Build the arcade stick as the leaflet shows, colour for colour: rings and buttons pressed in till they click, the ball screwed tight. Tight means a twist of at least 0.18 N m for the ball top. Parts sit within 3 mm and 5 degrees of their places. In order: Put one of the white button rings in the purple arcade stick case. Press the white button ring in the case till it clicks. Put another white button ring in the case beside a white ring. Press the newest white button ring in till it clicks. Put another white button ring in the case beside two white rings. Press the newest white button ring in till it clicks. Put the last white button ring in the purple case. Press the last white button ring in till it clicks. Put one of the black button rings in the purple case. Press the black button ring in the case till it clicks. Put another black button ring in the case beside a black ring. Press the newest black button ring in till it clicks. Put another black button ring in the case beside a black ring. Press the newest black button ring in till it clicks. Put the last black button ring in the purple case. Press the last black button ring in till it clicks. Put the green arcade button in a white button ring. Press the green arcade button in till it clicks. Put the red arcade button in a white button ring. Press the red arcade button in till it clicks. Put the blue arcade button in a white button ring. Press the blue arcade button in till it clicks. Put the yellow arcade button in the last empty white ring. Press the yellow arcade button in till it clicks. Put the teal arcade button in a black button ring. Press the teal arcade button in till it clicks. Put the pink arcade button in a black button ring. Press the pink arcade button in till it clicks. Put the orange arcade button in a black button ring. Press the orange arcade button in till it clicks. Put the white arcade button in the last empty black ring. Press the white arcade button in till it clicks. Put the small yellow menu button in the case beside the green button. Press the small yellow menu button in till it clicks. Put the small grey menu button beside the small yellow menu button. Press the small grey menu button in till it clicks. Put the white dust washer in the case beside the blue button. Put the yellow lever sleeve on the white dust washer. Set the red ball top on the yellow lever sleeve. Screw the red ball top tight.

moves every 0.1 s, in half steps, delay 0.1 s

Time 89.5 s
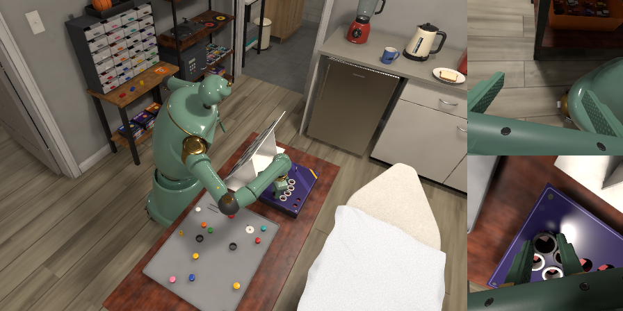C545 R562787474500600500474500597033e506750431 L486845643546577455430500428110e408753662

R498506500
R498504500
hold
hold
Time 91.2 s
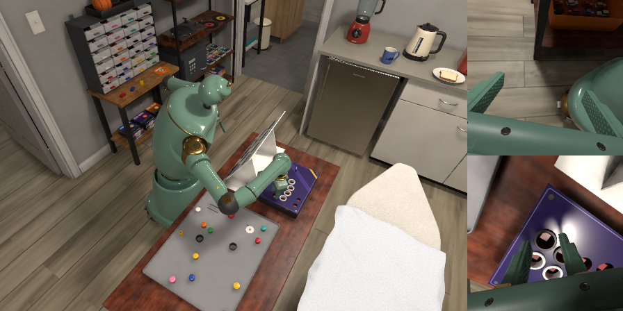C545 R561786474500600500474500597038e506749431 L486845643546577455430500428110e408753662

hold
hold
hold
R500504502
R500512502
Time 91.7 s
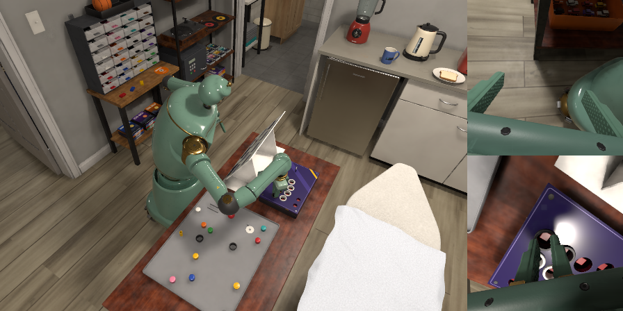C545 R561786474500600500474500597016e506749431 L486845643546577455430500428110e408753662

R498516500
R498514500
R498512500
hold
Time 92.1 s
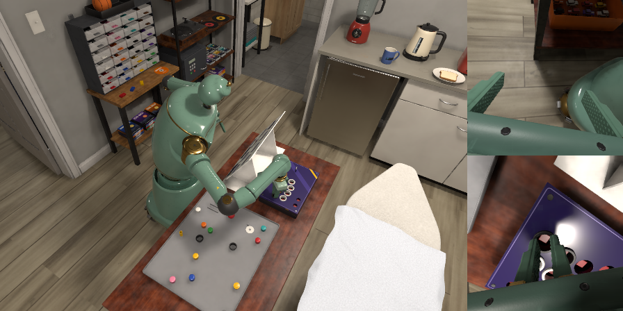C545 R562788474501600500474500597016e505750431 L486845643546577455430500428110e408753662

hold
R496498497
R493486491
R478474474
R462472456500498498506
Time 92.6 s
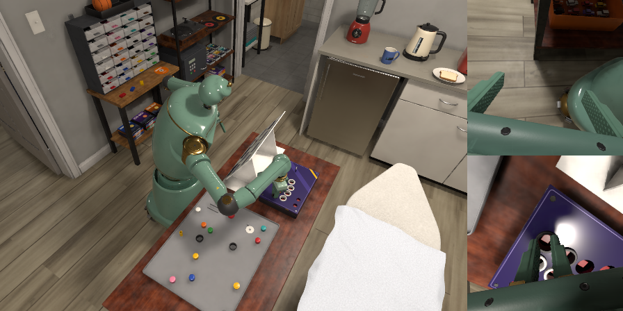C545 R561786473500600500474500597016e505750431 L486845643546577455430500428110e408753662

R451476438
R443482426500498502517
R439488424500498502500
R439494426500498500506
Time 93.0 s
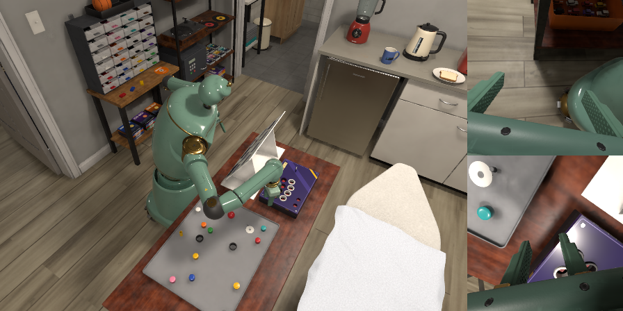C545 R550782459500600500472500596040e491746424 L486845643546577455430500428110e408753662

R439498424500498500500
R437500423500496502500
R439504424
R439508424498498502500
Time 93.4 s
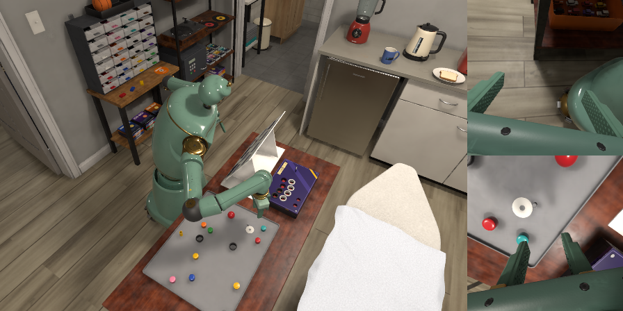C545 R536781442501600501470500595046e472743419 L486845643546577455430500428110e408753662

R437512423498498502500
R439512424500496500500
R439516426
R443520428500498500500
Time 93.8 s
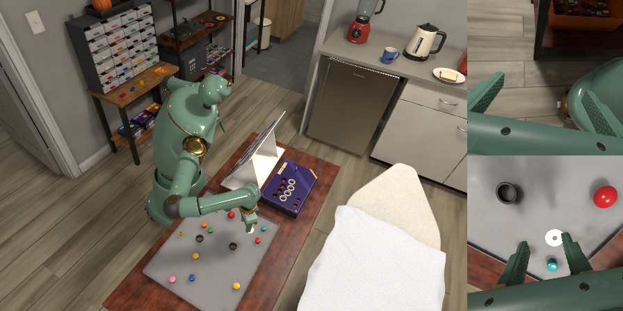C545 R523784426501600500468500595046e454740419 L486845643546577455430500428110e408753662

R449524437
R456524446e462498510
R468518460
R480514475498498500500
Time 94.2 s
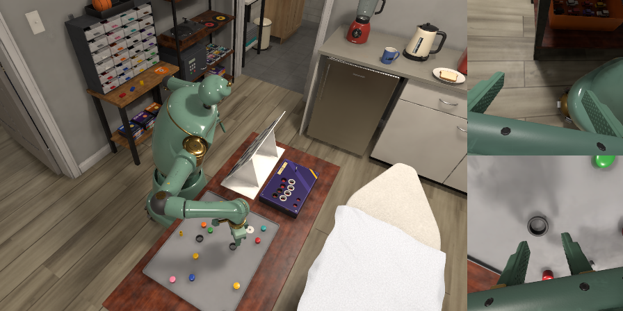C545 R513790413501600501468500595046e442737422 L486845643546577455430500428110e408753662

R490508488
hold
hold
hold
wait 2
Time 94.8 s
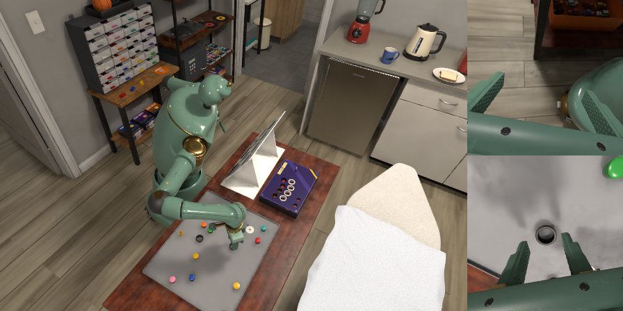C545 R511791411501600500467500594046e439737422 L486845643546577455430500428110e408753662

R502500500
hold
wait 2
R500512502
R500524502
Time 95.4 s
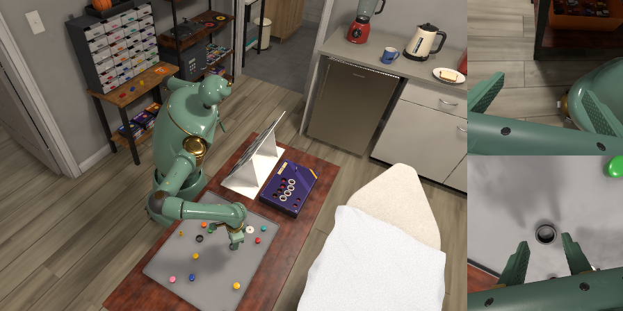C545 R512791411501600500467500594046e440737422 L486845643546577455430500428110e408753662

R500528502
R500524502
R500518502
R500512500
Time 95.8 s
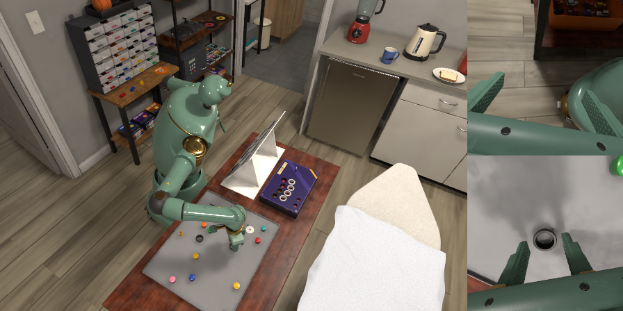C545 R512797411500600500467500594046e440738422 L486845643546577455430500428110e408753662

R498506500
R498502500
hold
R500500500
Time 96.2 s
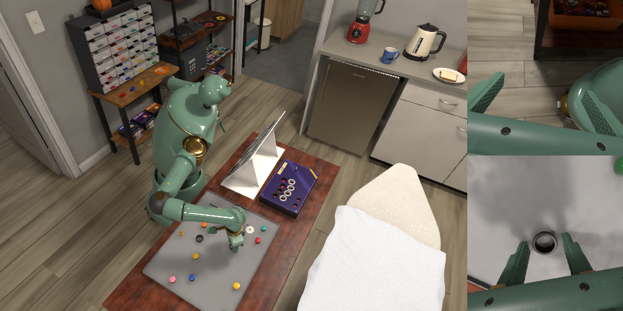C545 R512798411501600500467500594046e440738422 L486845643546577455430500428110e408753662

R500500500500500500460
R500500500500500500460
R500498500500500500460
R500498500500500500490
R500494500500500500490
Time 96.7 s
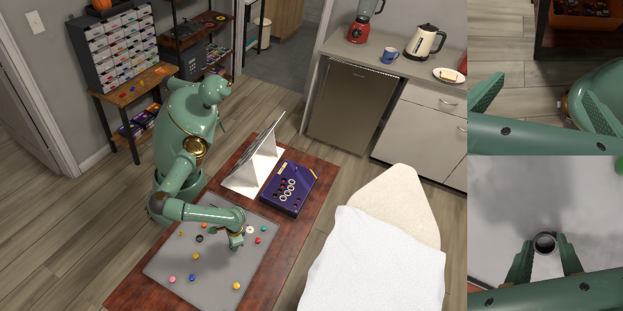C545 R512799411500600500467500594033e440738422 L486845643546577455430500428110e408753662

R498488500500500500490
R498476500
R500464500
R500458500
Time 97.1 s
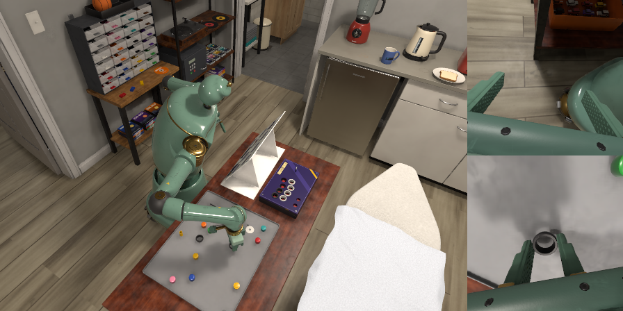C545 R512796411501600500467500594033e440737422 L486845643546577455430500428110e408753662

R500460500e504502499
R500472500
R500488500
hold
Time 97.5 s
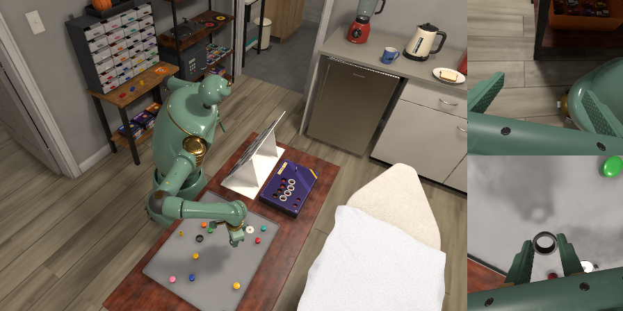C545 R512788411501600500467500594033e440737422 L486845643546577455430500428110e408753662

hold
hold
R506490511
R517482523
R530476539
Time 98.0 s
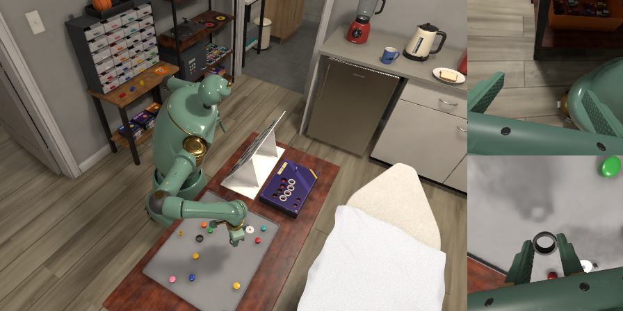C545 R512787412501600500467500594033e440737422 L486845643546577455430500428110e408753662

R540476553
R550476567
R559478576
R562482579
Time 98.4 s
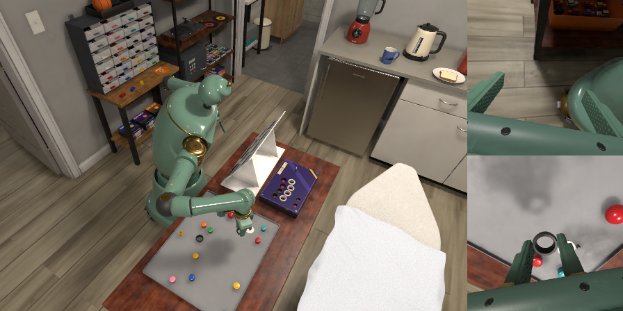C545 R521782423500600500467501594033e449738420 L486845643546577455430500428110e408753662

R562486581
R564490581
R564492581
R564494581e595514513
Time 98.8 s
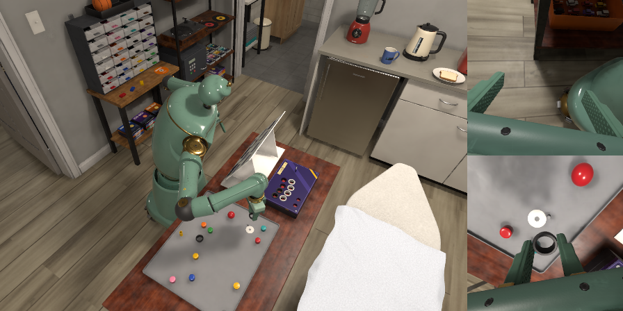C545 R534779440500600500467500594033e468743419 L486845643546577455430500428110e408753662

R562496583
R562498583
R562502583
R562504581e587502538
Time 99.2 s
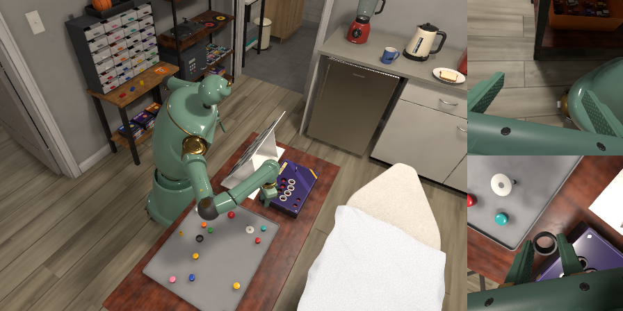C545 R548778458500600499467500594033e489745423 L486845643546577455430500428110e408753662

R564506581e584500544
R562510581e578498547
R560512578e571496550
R554512569
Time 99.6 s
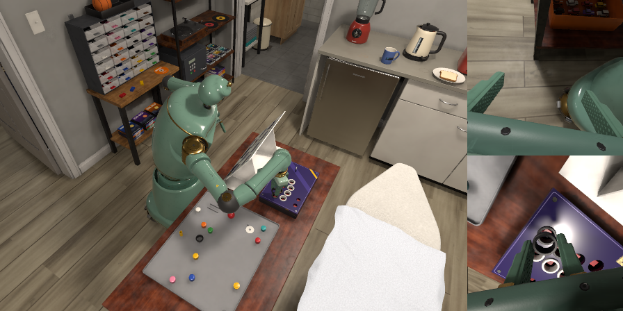C545 R562780475499600499467500594033e508745432 L486845643546577455430500428110e408753662

R546514558
R534514544
R522512528
R510506514
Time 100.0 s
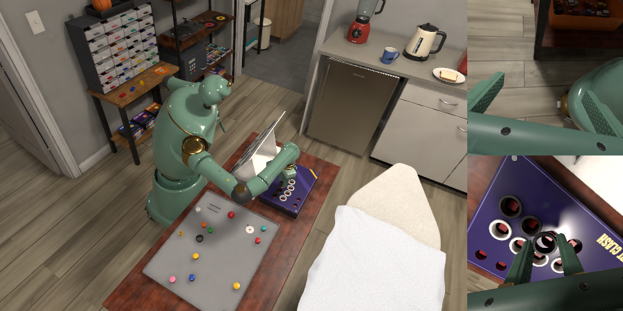C545 R572783488499600499467501594033e519746442 L486845643546577455430500428110e408753662

hold
hold
hold
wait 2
R496498497
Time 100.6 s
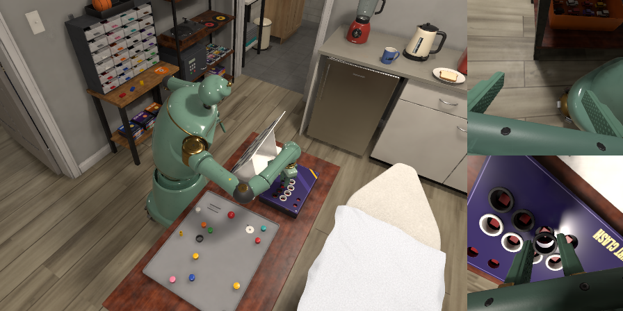C545 R573783490500600500467500594033e521746444 L486845643546577455430500428110e408753662

hold
hold
hold
R500508500
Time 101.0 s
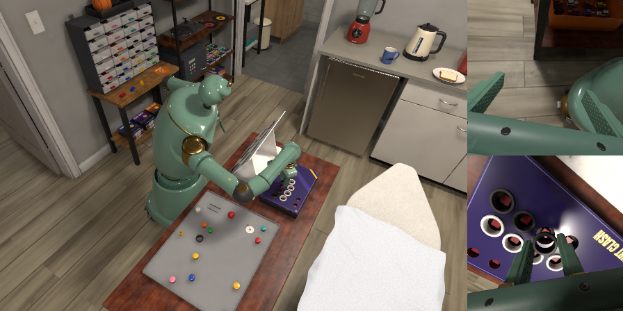C545 R573783490500600500466500594033e520746443 L486845643546577455430500428110e408753662

R498516502
R498516502
R498512500
R498510500
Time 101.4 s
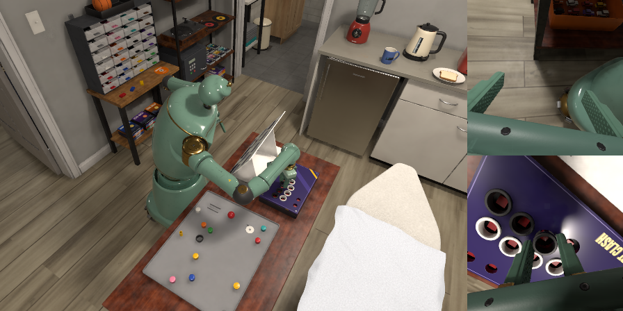C545 R573786490500600500467500594033e520748443 L486845643546577455430500428110e408753662

R500508500
R500504500
R500504500
hold
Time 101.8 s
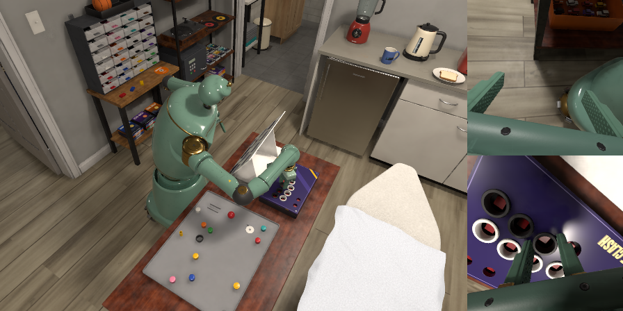C545 R573788490500600500467500594033e520749443 L486845643546577455430500428110e408753662

hold
hold
R498498500500502500514
R498498500500502500505
hold
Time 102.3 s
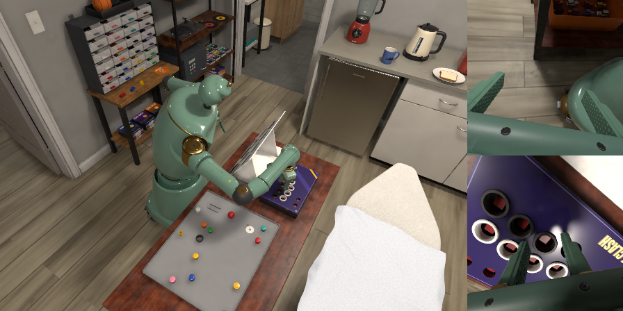C545 R573788490500600500467500594047e520749443 L486845643546577455430500428110e408753662

hold
R500496500
R498488500
R498484500
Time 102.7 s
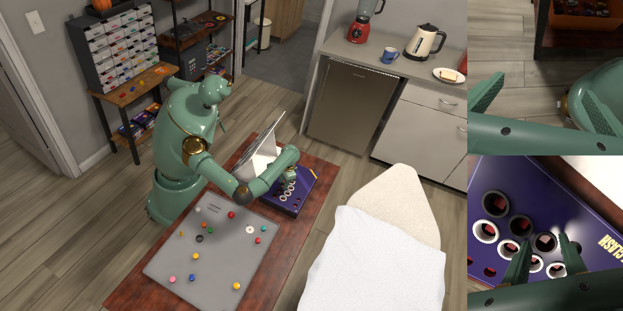C545 R573788490500600500467500595038e520749443 L486845643546577455430500428110e408753662

hold
R500496500
R500498500500500500478
hold
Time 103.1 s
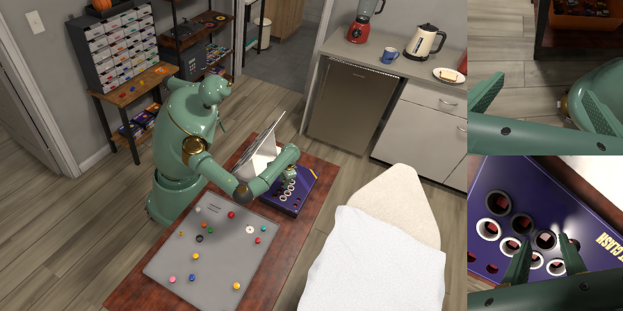C545 R573786490500600500467500595038e520748443 L486845643546577455430500428110e408753662

hold
hold
R498500500
R498506500
R500512500
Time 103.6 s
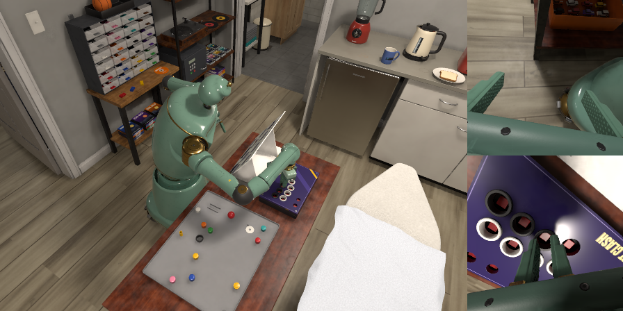C545 R573786490500600500467500595016e520748443 L486845643546577455430500428110e408753662

R500516500
R500514500
R498512500
hold
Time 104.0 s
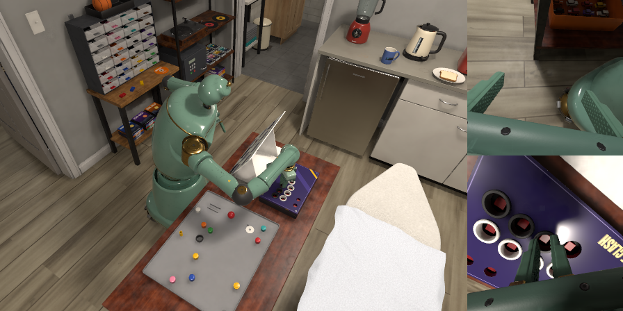C545 R573788490501600500467500595016e520749443 L486845643546577455430500428110e408753662

hold
R497500495500498500500
R494488489
R476478470500494500500
R459474449500488500500
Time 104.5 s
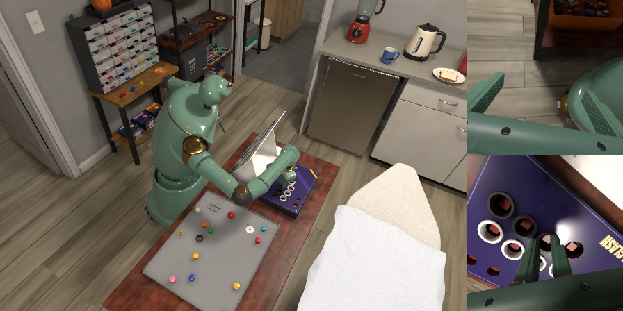C545 R572786488500600500466500594016e519749442 L486845643546577455430500428110e408753662

R444480432500484500500
R433484427500482500509
R424486427500480502500
R420488429500478502513
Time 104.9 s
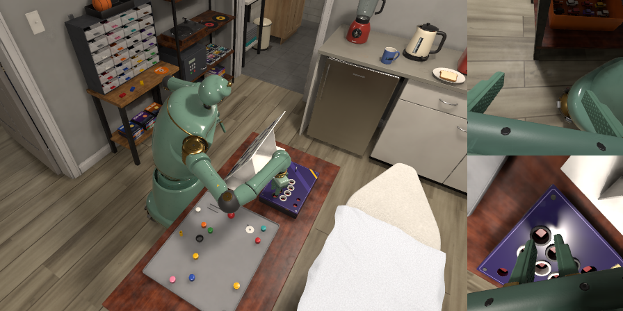C545 R559782474501600500455500589025e506746431 L486845643546577455430500428110e408753662

R420494431500476502500
R418496432500474502507
R415498434500474502500
R415498436500474502500
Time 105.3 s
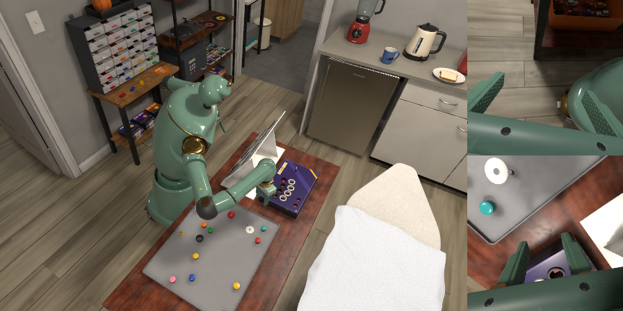C545 R542781459501600500439500579046e485743422 L486845643546577455430500428110e408753662

R415500438500472502500
R413504438500472502500
R410506439500472502500
R412506442500474500500
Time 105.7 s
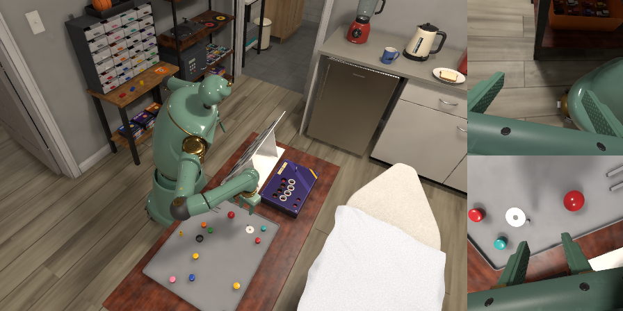C545 R523782445500600500424500565046e460742418 L486845643546577455430500428110e408753662

R412506444500474500500
R409508445500474502500
R409510445500474502500e398488541
R409514449500476502500e403490547
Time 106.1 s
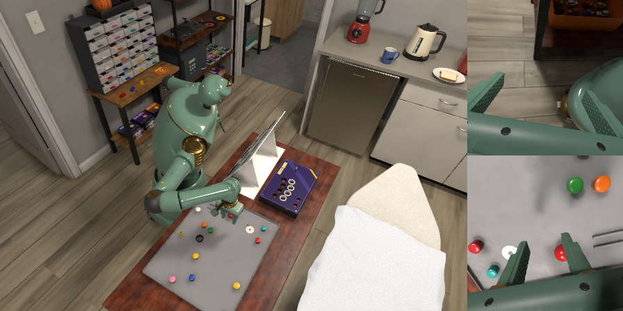C545 R504784433501600500413500549046e435738424 L486845643546577455430500428110e408753662

R406516453500478502500e408488554
R408518455498480502500e418486558
R417518463500484502500e433492552
R429518473500488502500
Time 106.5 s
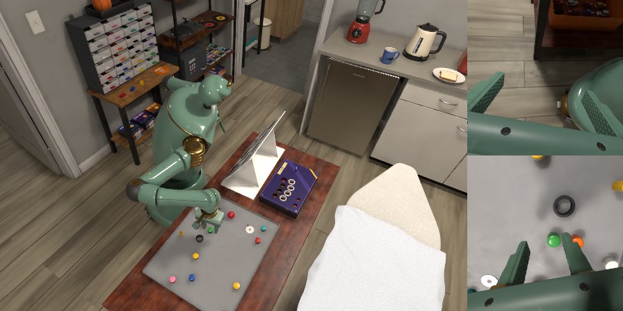C545 R484788423501600500406500534046e415736436 L486845643546577455430500428110e408753662

R446516481500490500500
R465510488
R483504495
R494502499500500502500
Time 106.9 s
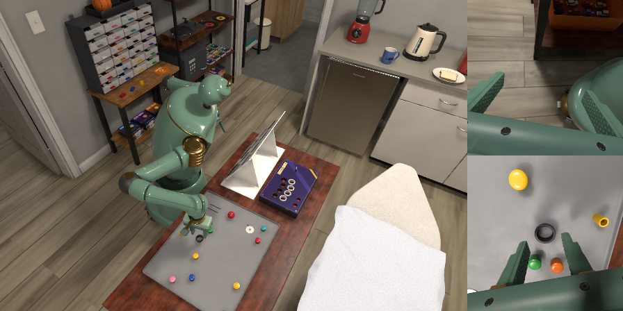C545 R474791420501600501404501529046e406735444 L486845643546577455430500428110e408753662

hold
hold
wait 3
R502498500
hold
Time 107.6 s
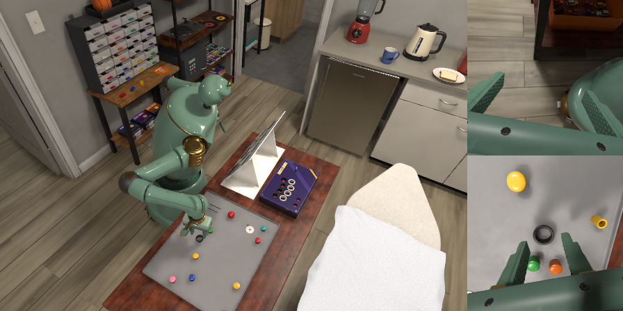C545 R474791420500600501404500529046e406735444 L486845643546577455430500428110e408753662

R500500500
hold
hold
R500512500
R502524500
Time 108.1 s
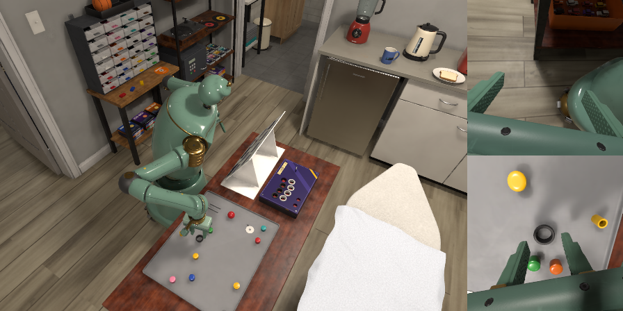C545 R474791420500600501404500529046e406735444 L486845643546577455430500428110e408753662

R502528500
R502526500
R500520500e498514500
R498512500
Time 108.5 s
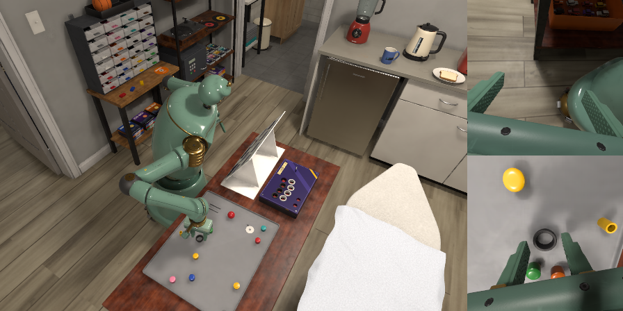C545 R475797420500600501404500529046e407736443 L486845643546577455430500428110e408753662

hold
R500502500
R500500500500500500460
R500500500500500500460
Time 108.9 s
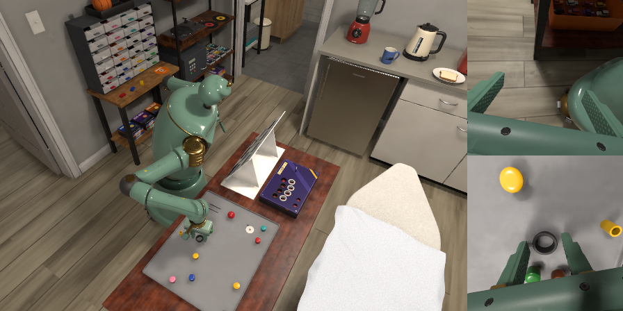C545 R475799420500600500404500529046e406738443 L486845643546577455430500428110e408753662

R500500500500500500468
hold
R500498500
R498492502
R498482502
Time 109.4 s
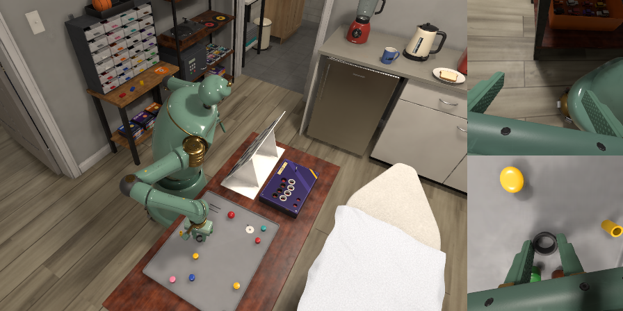C545 R475799419500600500404500529033e407738443 L486845643546577455430500428110e408753662

R500468500
R500460500
R500460500e500490502
R500466500
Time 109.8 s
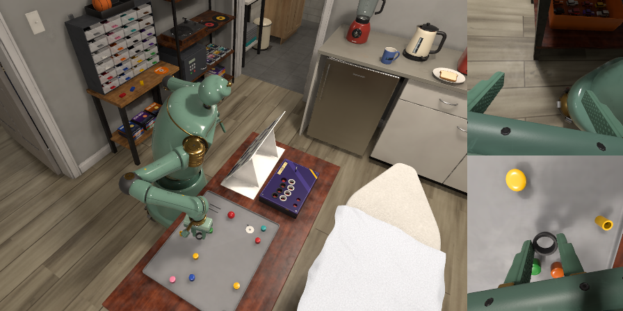C545 R475793420500600500404500529033e406735443 L486845643546577455430500428110e408753662

R500480500
R500492500
hold
R500500500
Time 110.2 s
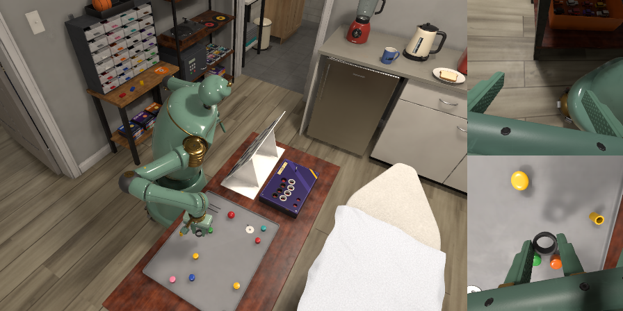C545 R475788420500600500404500529033e406734444 L486845643546577455430500428110e408753662

R502500500
R514494500500498500500
R528488500500496500500
R548484504500494500500
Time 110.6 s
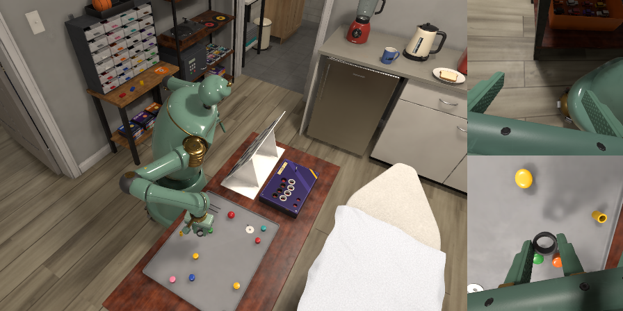C545 R477787420500600501404500528033e407734443 L486845643546577455430500428110e408753662

R567480509498492498500e554502454
R584478519498488498500e567506446
R590478530500486500500e577502445
R591482539500484500500e587506449
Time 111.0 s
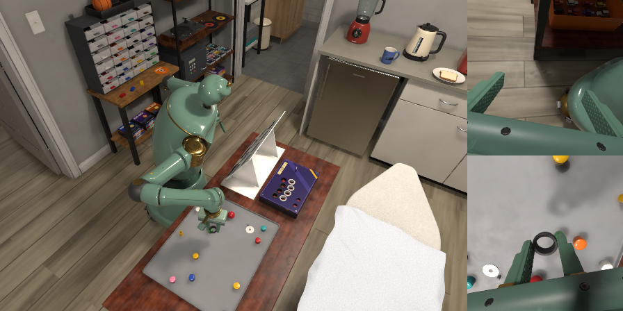C545 R492783423500600500402500521033e418733433 L486845643546577455430500428110e408753662

R592486543500484498500e592512454
R590488547500484498500e597512461
R589490553500482498500e605520466
R588492556500480500500
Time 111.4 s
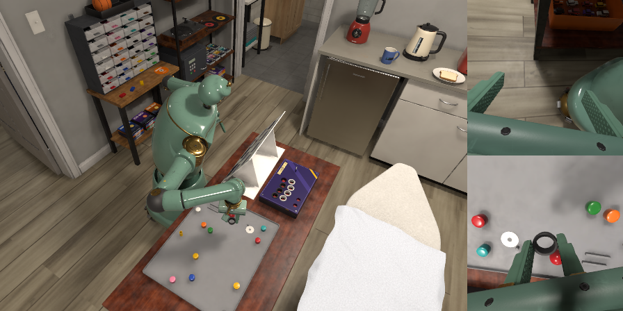C545 R512780432500600500400500509033e438735423 L486845643546577455430500428110e408753662

R584492556500480500500
R584496560500480498500
R581498561500482498500
R579498565500480498500
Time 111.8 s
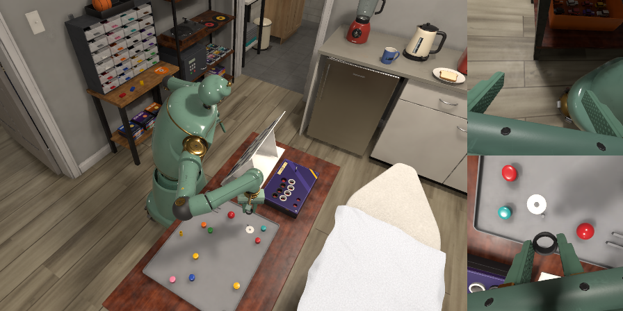C545 R531778445500600500400500494033e463741418 L486845643546577455430500428110e408753662

R578498567500480498500
R578500569500480500500
R574502572500480500500e598504532
R571504574500482498500e587494536
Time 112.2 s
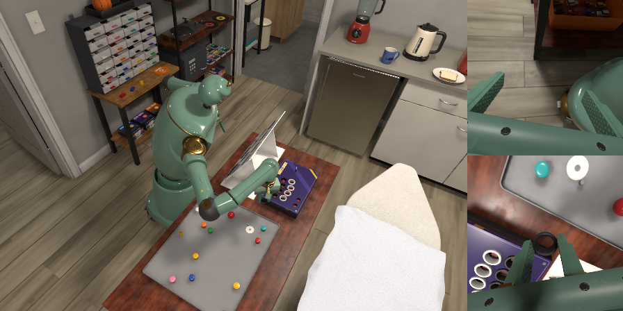C545 R548778460499600500402499479033e487747422 L486845643546577455430500428110e408753662

R569504574500482498500e583490541
R567506577502482498500e578490545
R562508579502484498500e575496550
R558510582500484498500e574504556
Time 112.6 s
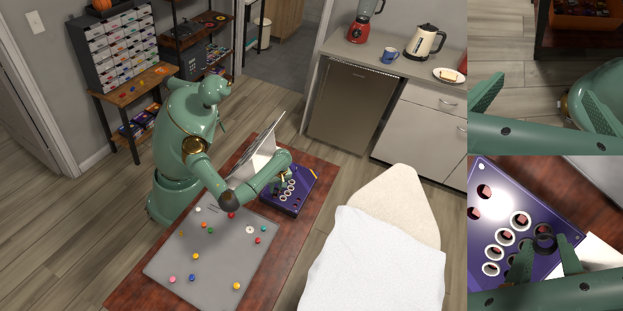C545 R563780476499600500406499466033e506745431 L486845643546577455430500428110e408753662

R552512583500486498500
R544512580500488498500
R534512568500490498500
R520510550
